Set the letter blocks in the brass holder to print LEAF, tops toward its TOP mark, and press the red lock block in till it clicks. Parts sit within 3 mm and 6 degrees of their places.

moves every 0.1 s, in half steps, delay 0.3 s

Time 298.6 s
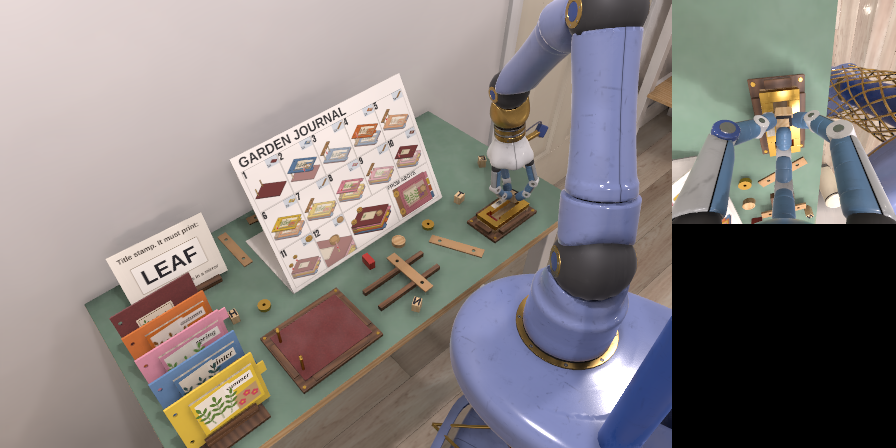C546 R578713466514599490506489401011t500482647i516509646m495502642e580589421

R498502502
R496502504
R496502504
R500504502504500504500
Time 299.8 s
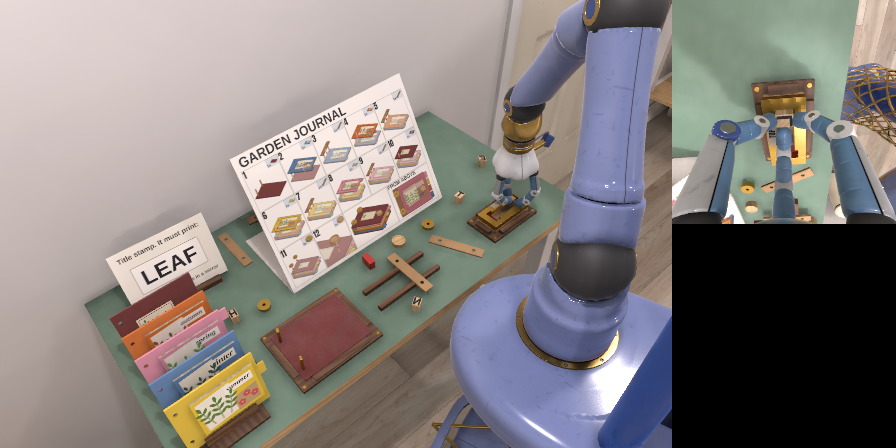C546 R579716466504600503506502400011t500483646i516510646m495502642e586588419

hold
Rt500504498i496494498
Rt500499500i500499500
Ri501500500m499501500e512504503
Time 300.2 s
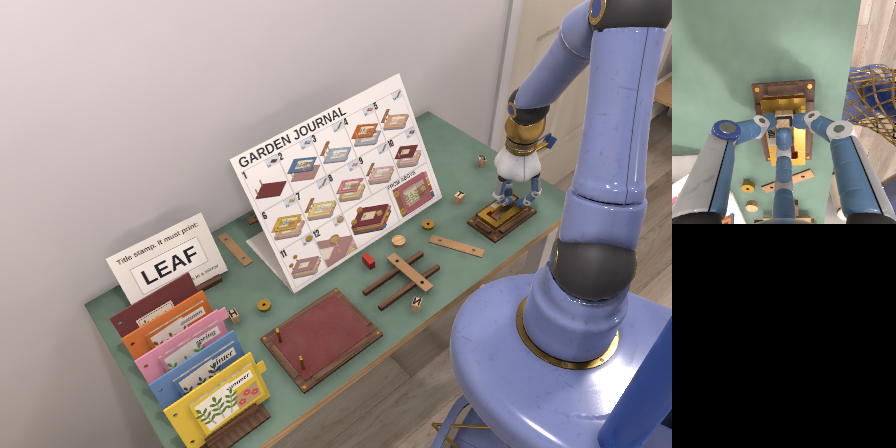C546 R580717466503600504506503400011t500483646i515510646m495502642e586587419

Rt500499500i502501500m498501500
R500502500t500498500i502501500m497502500
R500498500t500497500i503501500m497502500e512500499
R500484500t500492500i508504501m489506503e517496487
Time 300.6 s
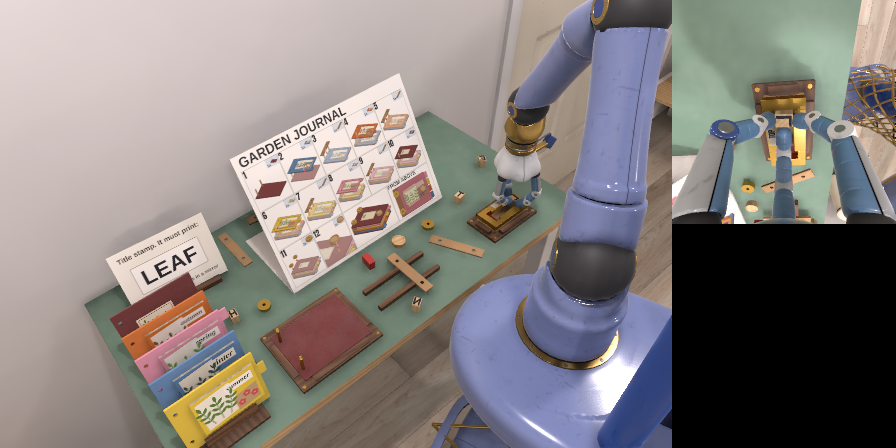C546 R580717466503600504506503400014t500481646i516511646m494503641e588588419

R500466502t500494500m488507504e510488475
R499456508500506500500i504501501m489507504
R496460522498512502500i500499500m493505503
R489474547498518502500t500501500i499499500m496503502
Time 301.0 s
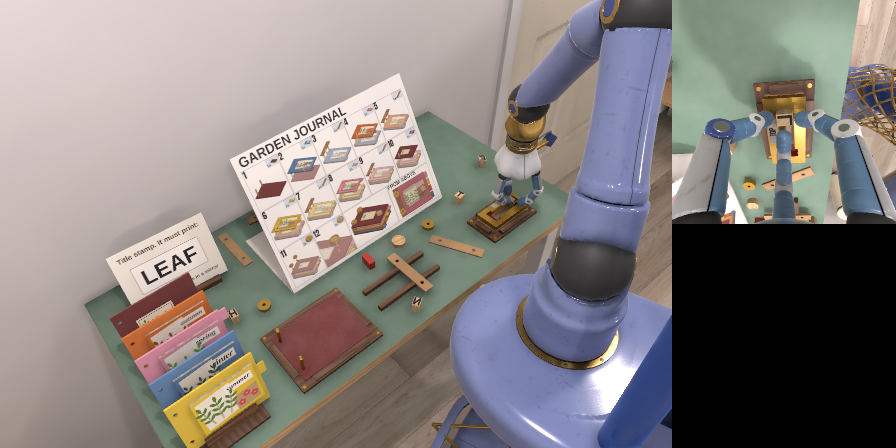C546 R579713467503600504506504400029t500475647i522513647m486508644e590587416

R483490571498524502500t500501500m497501501
R474500594498534504500
R471502608498542504500
R474502612498542502500
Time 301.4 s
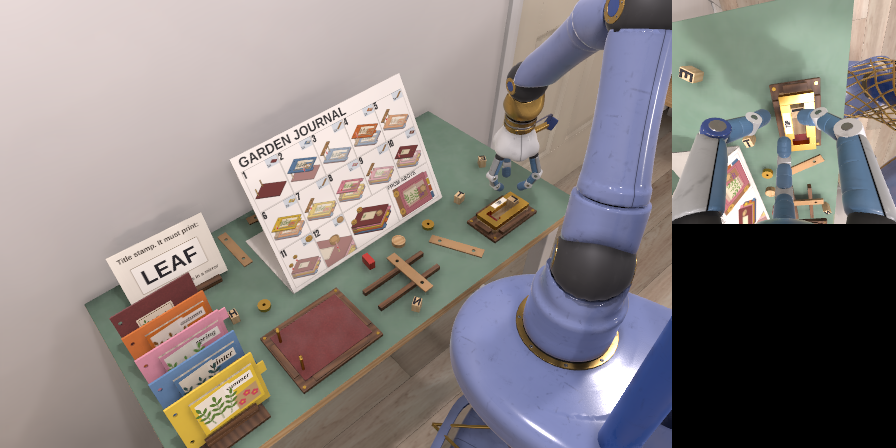C546 R577707478502600502490502400035t500475647i522513647m479512647e590588418

R473504604498538502500
R478510586500530502500
R484520565502522502500
R489522543502514502500
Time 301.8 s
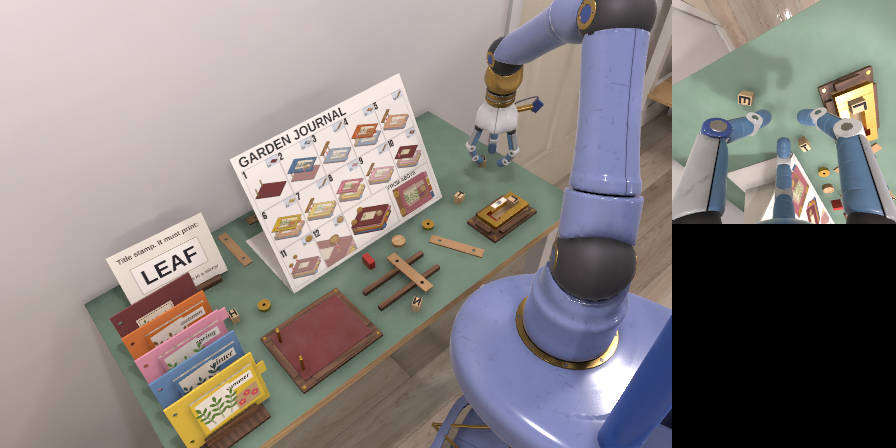C546 R572708498501600499465500406035t500475647i522513647m478512647e587599434

R494520524502508500500
R499512510
hold
R500500500
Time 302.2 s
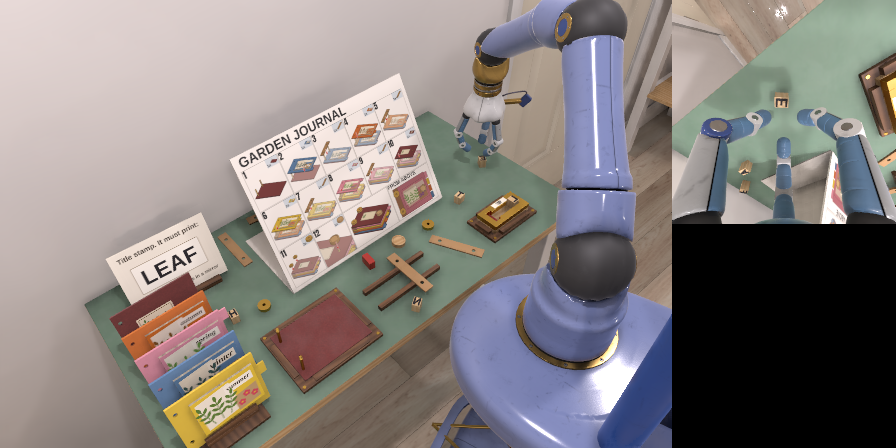C546 R569712509500600499454500411035t500475647i522513647m478512647e585607441

R500500500500500500500
hold
hold
hold
hold
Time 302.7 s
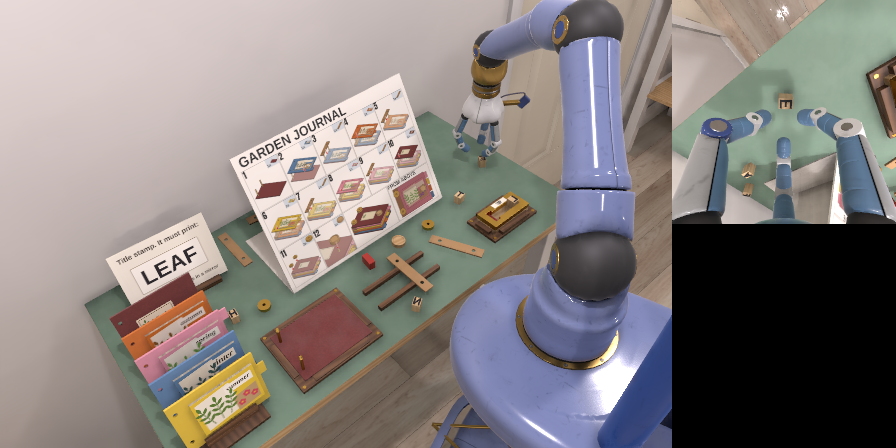C546 R569713509500600500454500411035t500475647i522513647m478512647e585608442

hold
R502506498
R504514498500502500500
R506522498500504500500
R508526497500504500500
R506526500
R502522500500502500500
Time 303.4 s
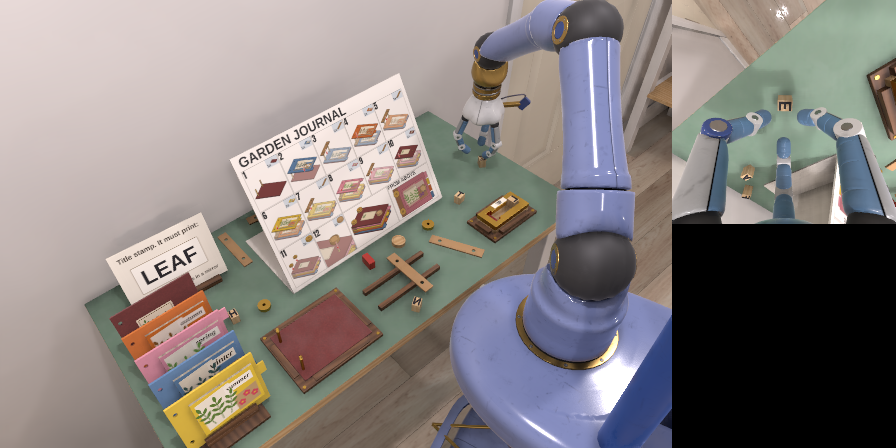C546 R570715509500600500453500412035t500475647i522513647m478512647e585608442

R500516500
R500510500
hold
hold
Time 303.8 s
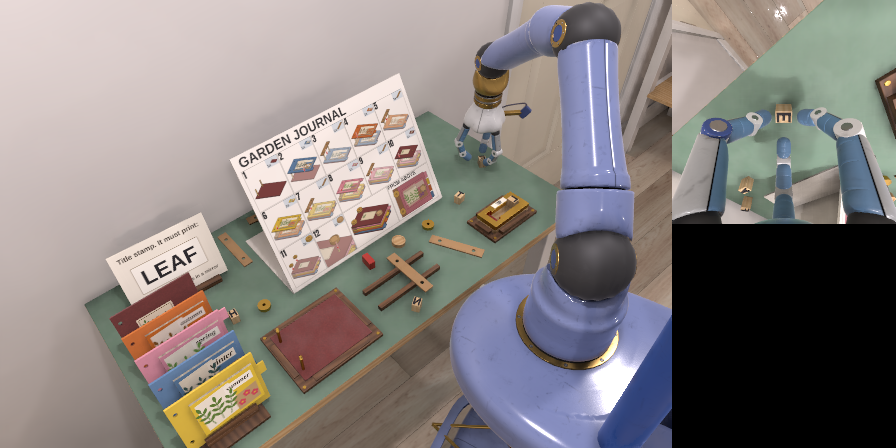C546 R571720508500600500451500413035t500475647i522513647m478512647e585611444

R500500500
hold
Rt500503500i497499500m503499500
Rt500508500i492496500m508496500
Rt500505500i497498500m503499500
Rt500505498i494496497m506496497
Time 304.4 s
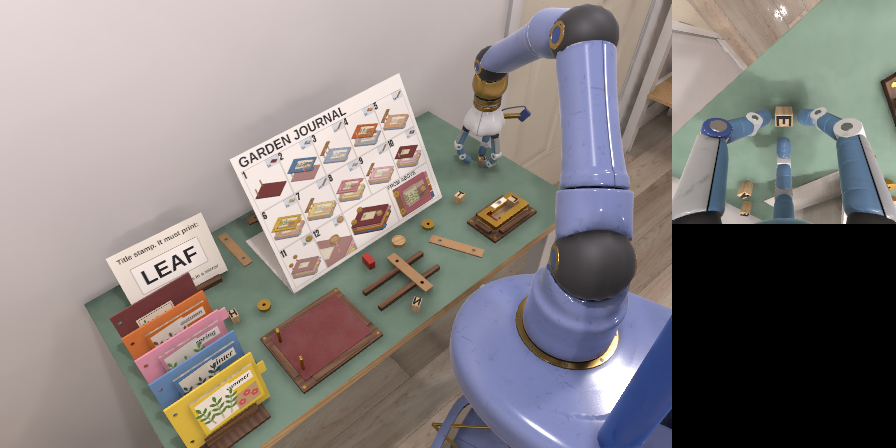C546 R571721508500600500451500413032t500476647i521512647m479512647e585611444

Rt500508497i490494495m510494495
Rt500509497i488493495m512493495
Rt500508497i491493496
Ri493491496
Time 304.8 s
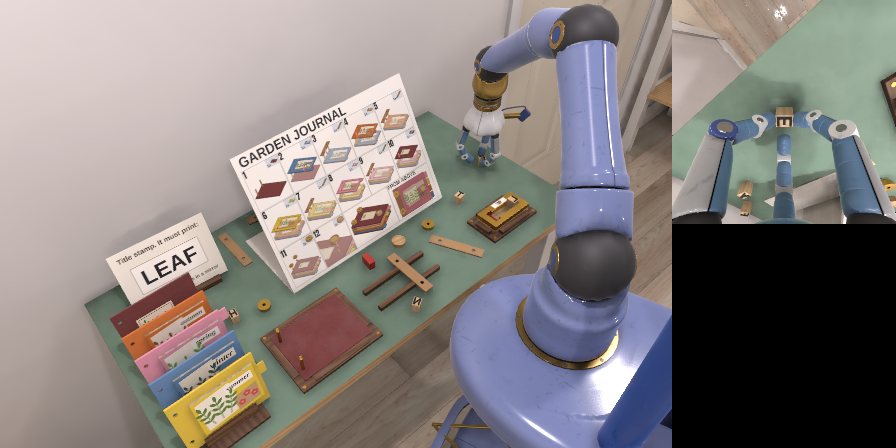C546 R571721508500600500451500413017t500482646i515511645m488507644e585611444

Rm501499499
Ri494490496
hold
R500496500
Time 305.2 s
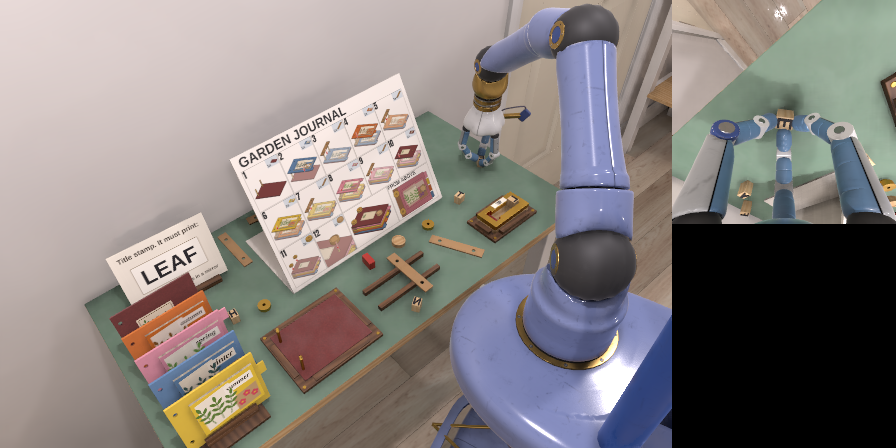C546 R571721508500600500451500413012t500483646i513511645m493504642e585611444

R500482500
R500464498500498500500t500508497i495489496m501500500
R500444496498492500500
R502432494498486498500
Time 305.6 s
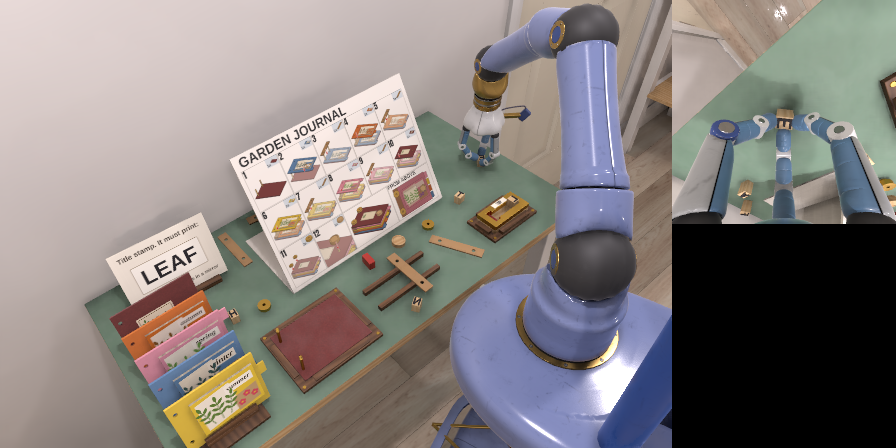C546 R571718508500600500451500413013t500483646i514511646m493504642e585610444

R503440482496482496500
R504458466496482496500
R506480443494476496500
R509494421492468495500
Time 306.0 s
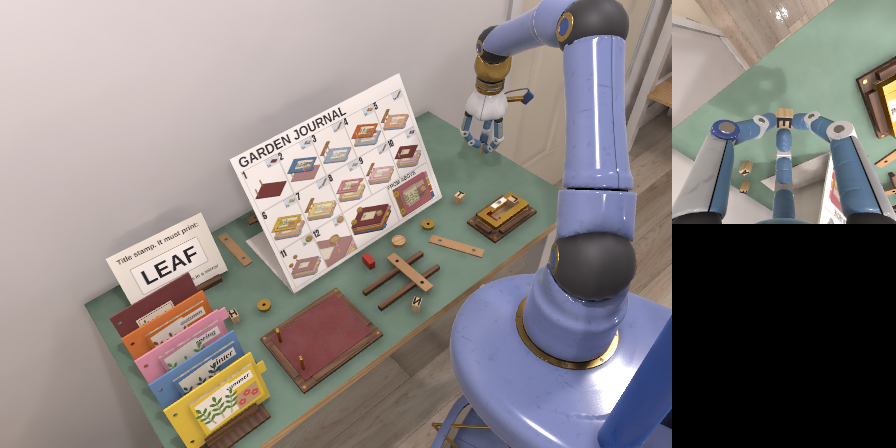C546 R571706506502600498461499408013t500482646i515510646m493504642e586604439

R511502401489460493500
R513502391487456493500
R513500391488458495500
R511502399488464497500
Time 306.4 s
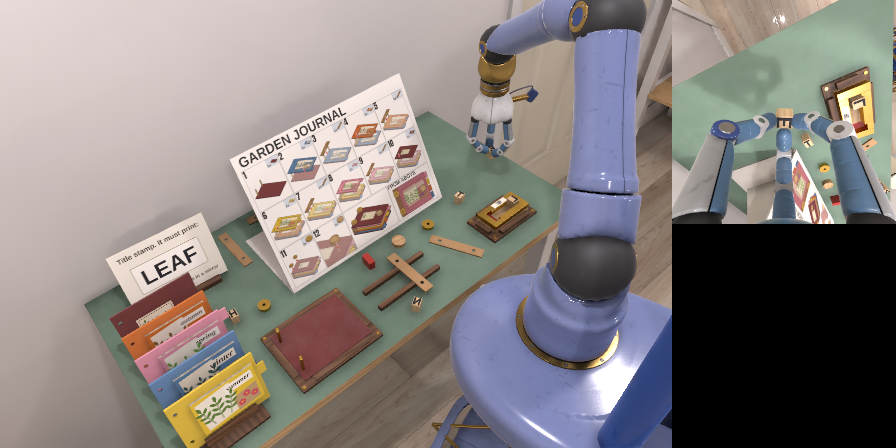C546 R573705488507600494485495401013t500482646i515510646m493504642e586596430

R508510417490472497500
R508520437492480497500
R505522460494488498500
R503518478496494500500
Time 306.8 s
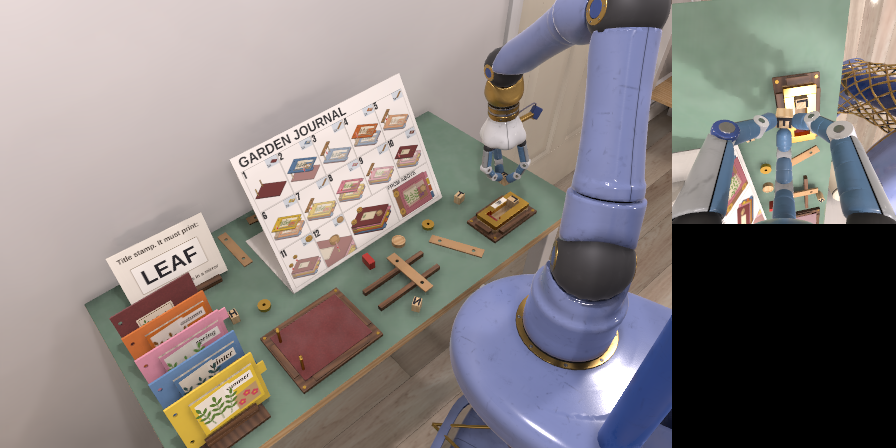C546 R575706468512599489508488401013t500482646i515510646m493504642e587588420

R499510490
R500504496
hold
hold
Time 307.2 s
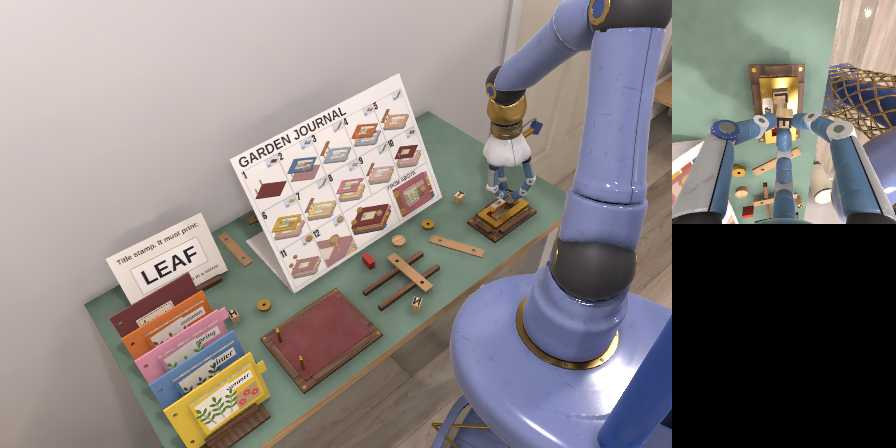C546 R576709464513598488512486402013t500482646i515510646m493504642e586588419

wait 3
R500506500502496502500
R498514500504492504500t500508496i495489496m501499499
R498516500504494504500
R500516502
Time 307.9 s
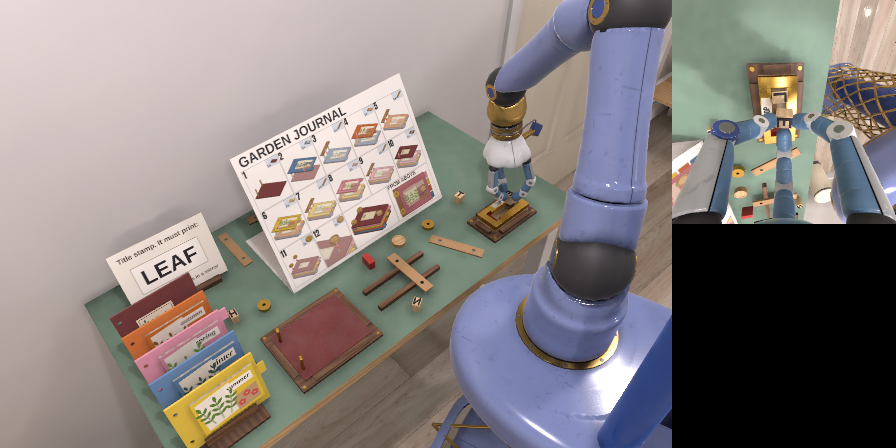C546 R576710463512599488513486402013t500482646i515510646m493504642e587588419

R502514500
R500510502
R498506502
hold
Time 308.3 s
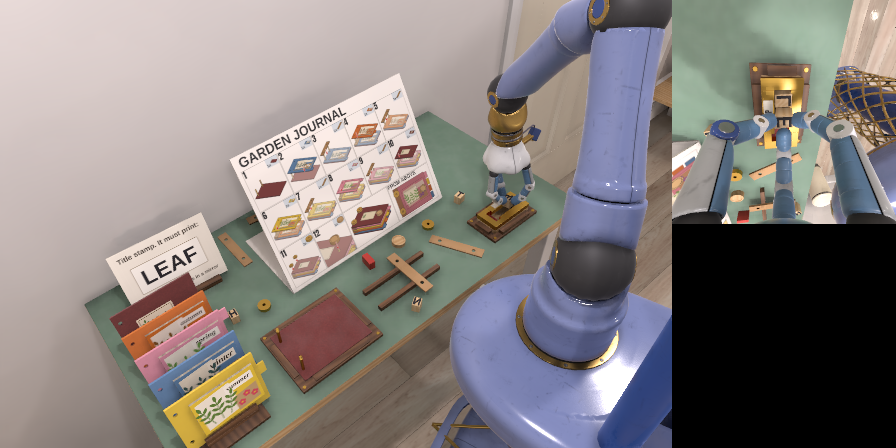C546 R576714464511599490516488402013t500482646i516509646m494503641e587589421

R498502502
R498502504
R498504502504500504500
R502506500511500509500i492490495
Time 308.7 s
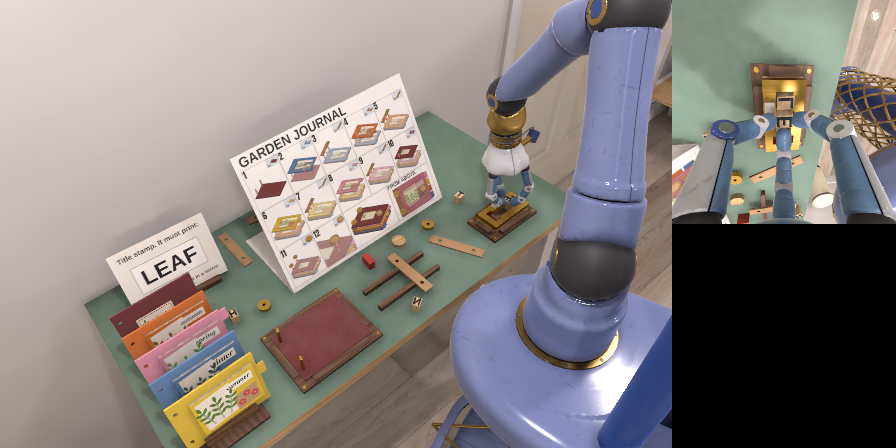C546 R575714464511599490516488402013t500483646i516509646m494503641e587590422

R506508498515500511500
R506508500515498511500
R506506500513500511500e525494486
R506506500511500509500
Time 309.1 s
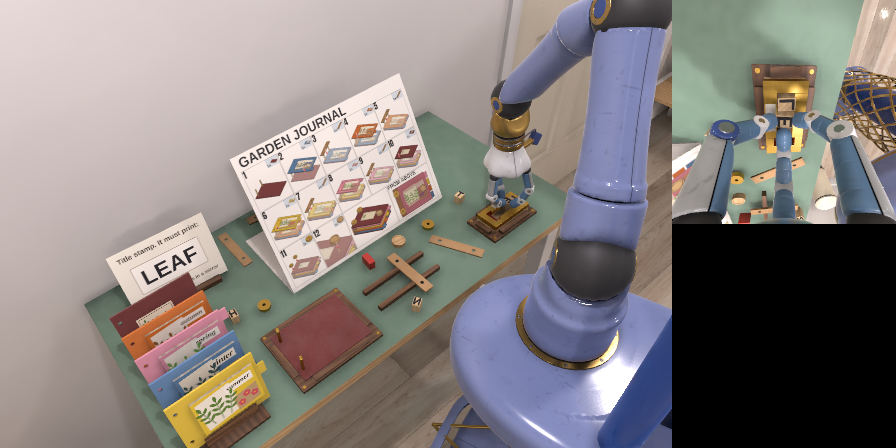C546 R576716464505600498517497401012t500483646i516510646m494503641e589589420

R506504500e520500495
R504502502e516504499
hold
hold
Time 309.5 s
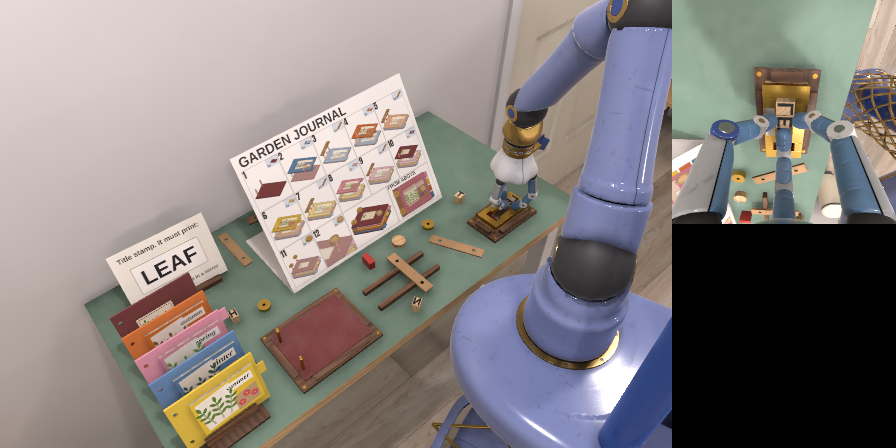C546 R577717464500600503517503402012t500483646i515510646m494503641e593588418

hold
R500504500t500504499i497494498
Rt500499500i499500500
Ri501500500m499501500e512504503
Rt500499499i502501500m498501500
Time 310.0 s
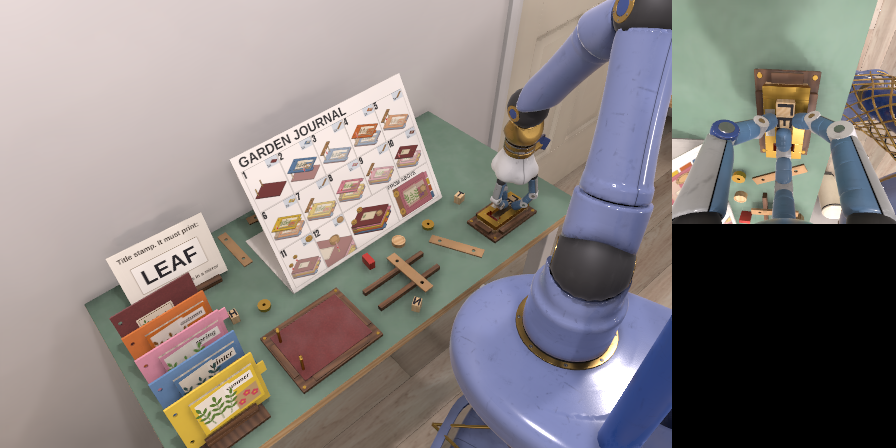C546 R577717464500600503517503402012t500483646i515510646m494503641e594588418

R502502500t500498499i503501500m497502500
R500496500t500498500i504502501
R500482500t500494501i507503502m491505503
R498466502i506502501m489506504e510488475
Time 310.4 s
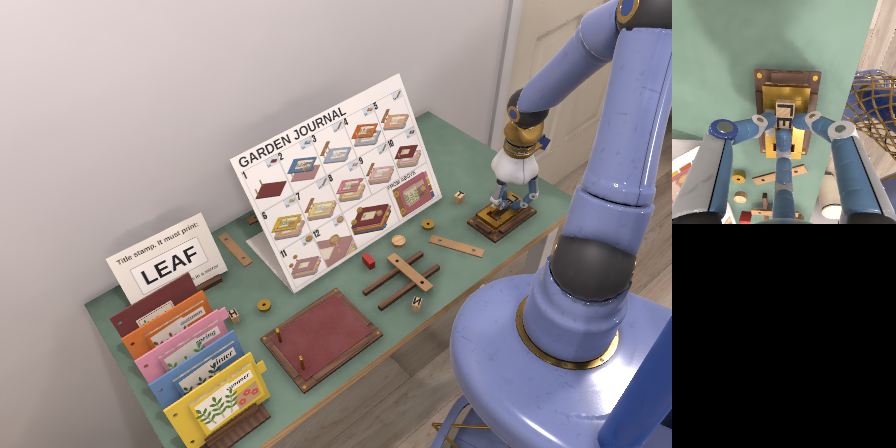C546 R577717464500600503517503402015t500481646i515511645m493504641e595589418

R491458515i503501500m490506504e517492481
R484460535i501500500m493504503
R470476564m496503502
R456490589498502502500
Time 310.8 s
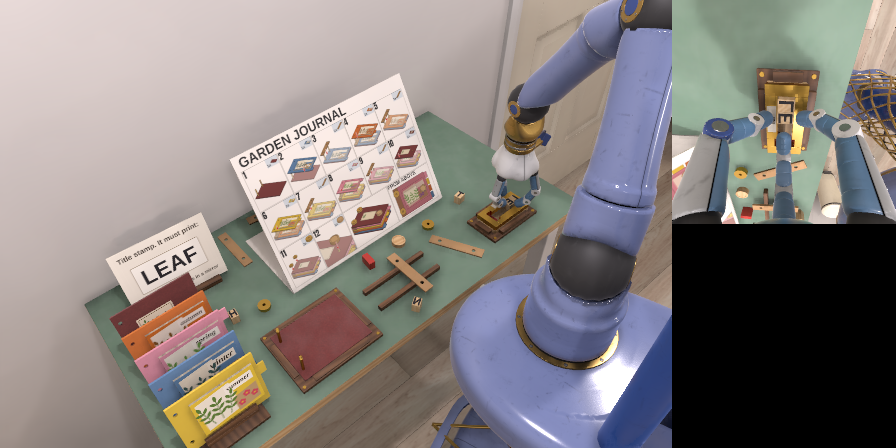C546 R577712465500600504517503402030t500475646i522513647m484509644e597587414

R447498608
R444500616498502500500m499501500
R438502616500502500500
R432502617500504500500
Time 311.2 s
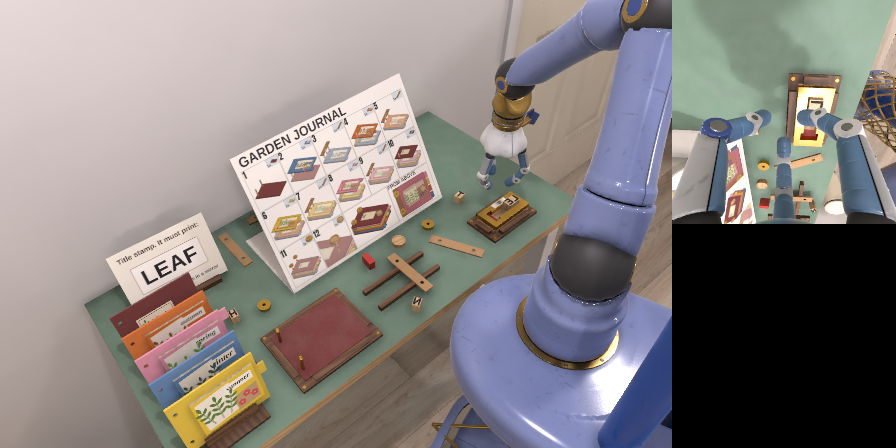C546 R570707480500600502516502401034t500475647i522513647m479512647e596594425

R425502607
R416502596500502500500
R409506578
R408510562502502500500
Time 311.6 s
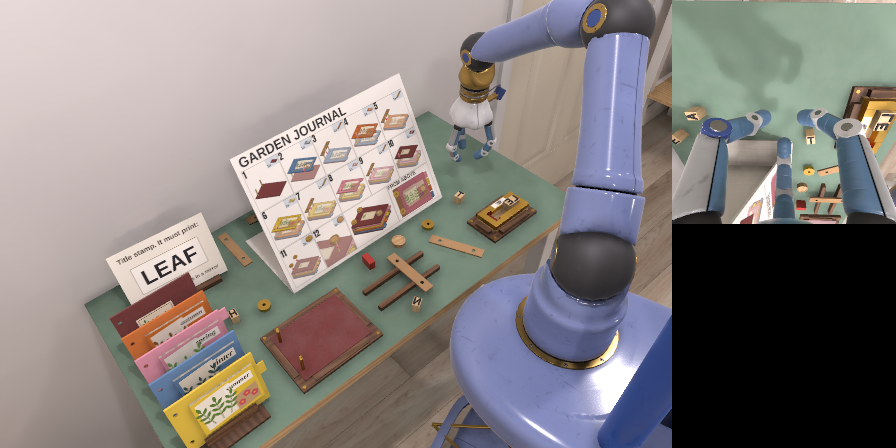C546 R554707507500600500514500401035t500475647i522513647m478513647e588609443

R419516546
R438520534502502500500
R459518523
R477514514
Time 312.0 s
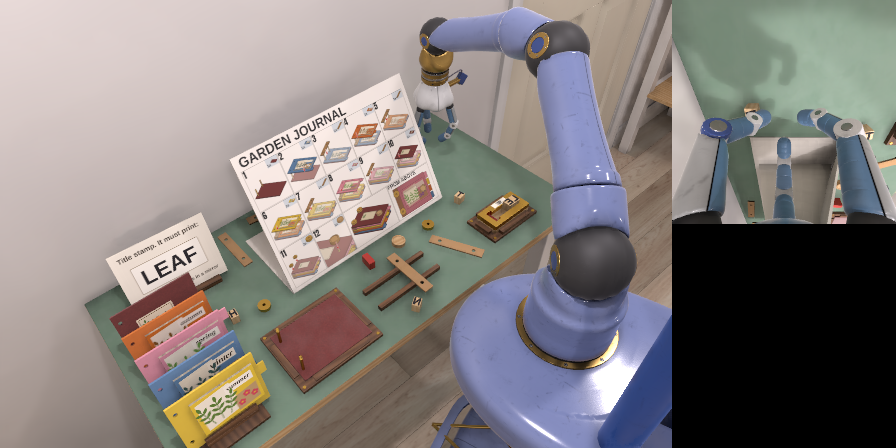C546 R538709520500600499513499401035t500475647i522513647m478513647e573625453

R490508505
hold
hold
hold
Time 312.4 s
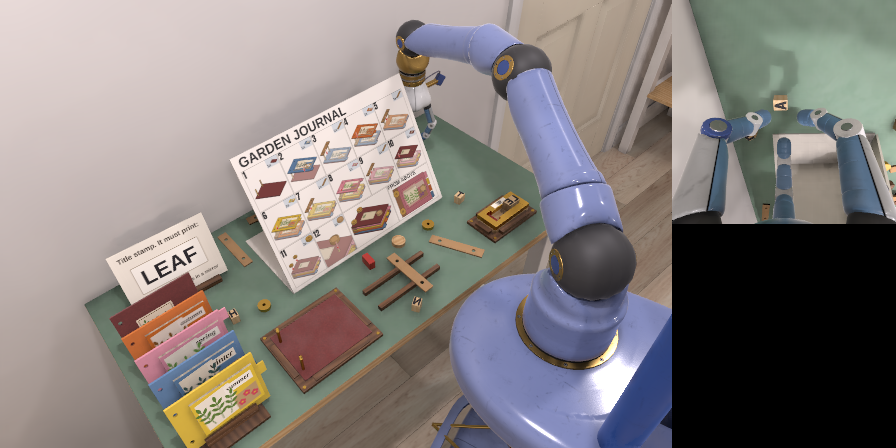C546 R530712524500600499513499401035t500475647i522513647m478513647e567632455

hold
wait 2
R500506502
R500514502500498500500
R502524502500496500500
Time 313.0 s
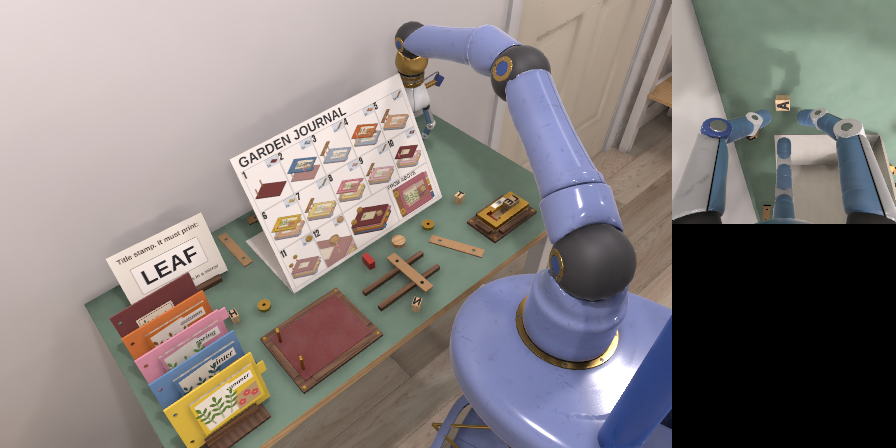C546 R530712525500600500513500401035t500475647i522513647m478513647e567632455

R502528504500496502500
R502528504
R500524500
R500516498
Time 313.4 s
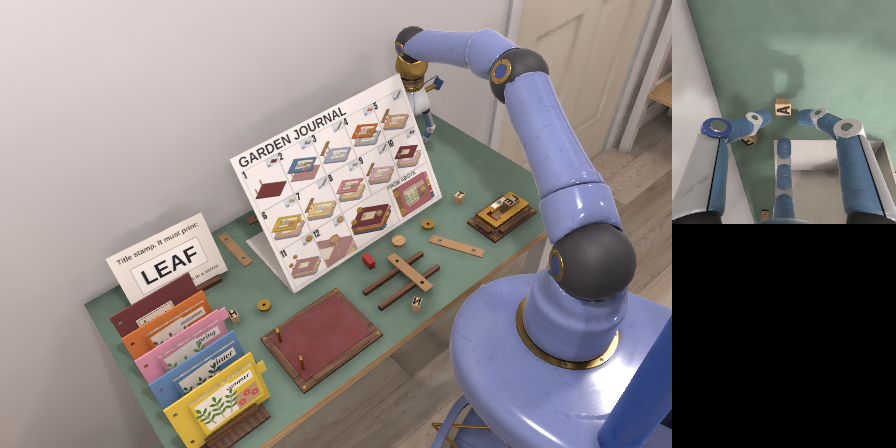C546 R530717525500600500515500401035t500475647i522513647m478513647e567634456

R500510500
hold
hold
hold
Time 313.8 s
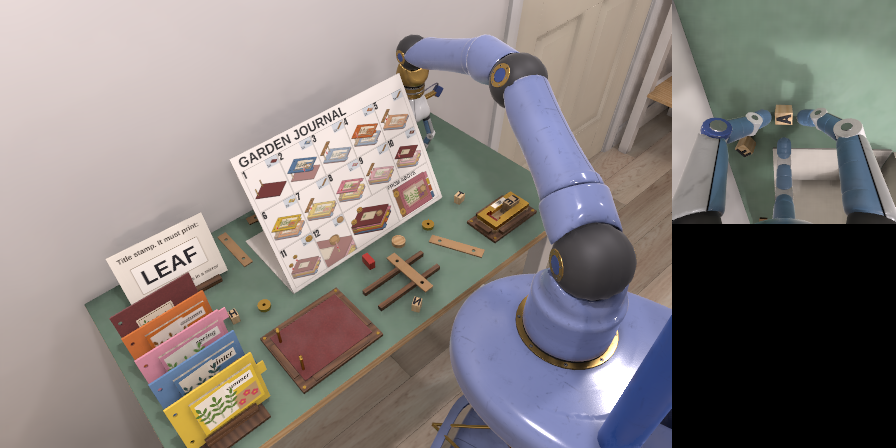C546 R530721525499600500515500401035t500475647i522513647m478513647e567636456

Rt500503500i498498500m502498500
Rt500508500i493495500m507496500
Rt500505500i497498500m503498500
Rt500504499i494497498m506497498
Rt500507497i490494495m510494495
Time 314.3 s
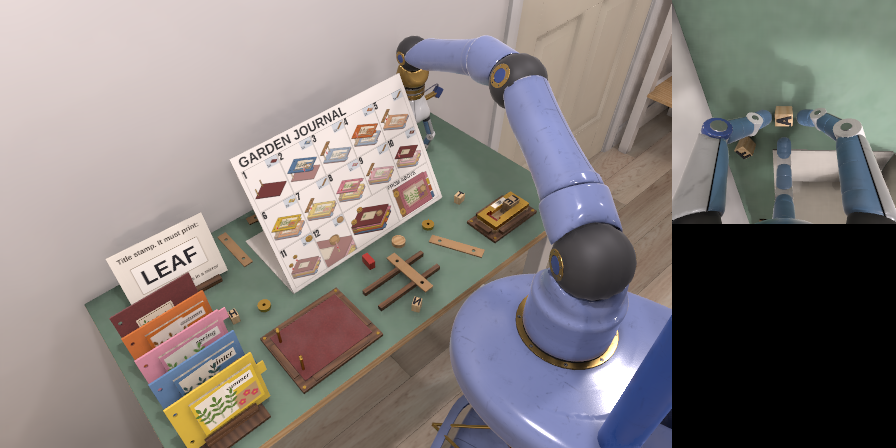C546 R530721525499600500515500401030t500478647i520511647m480512647e567636456

Rt500509496i488493494m512493494
Ri491493496m509495496
hold
Ri495491497m501500500
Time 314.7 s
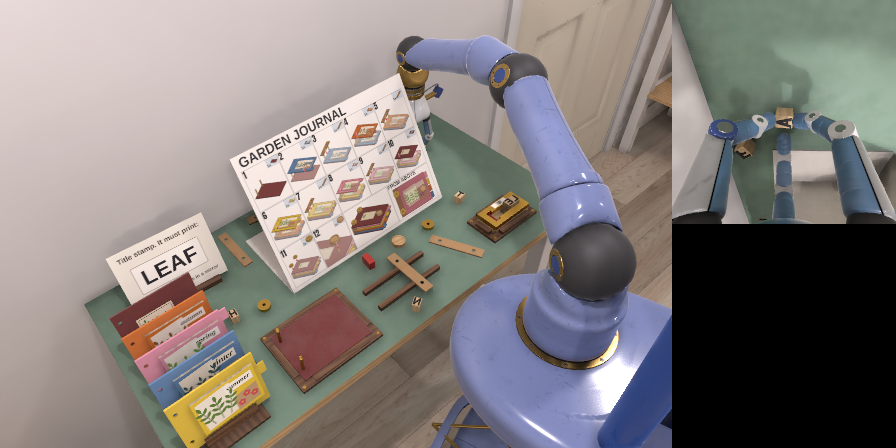C546 R530721525499600500515500401014t500482646i513511645m491505642e567636456

hold
hold
R500486500
R500468500i494490496
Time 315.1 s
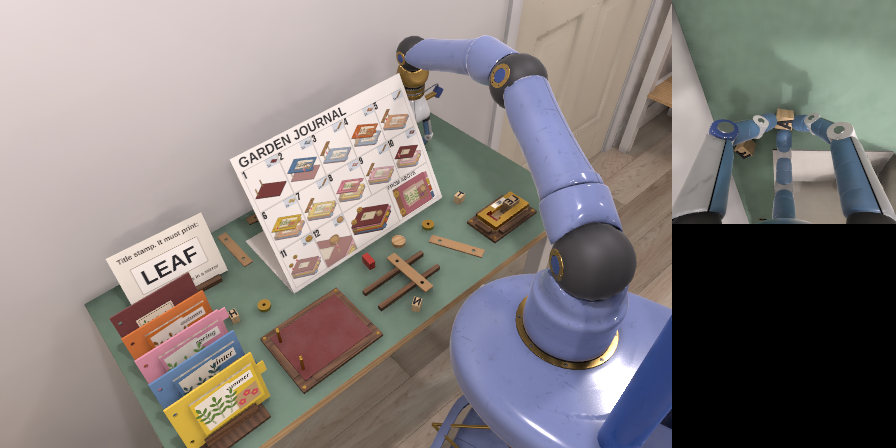C546 R530721525499600500515500401013t500482645i514511646m493504642e567636456

R504448498500500498500
R508436495
R521438489498500498500
R539452479496500498500
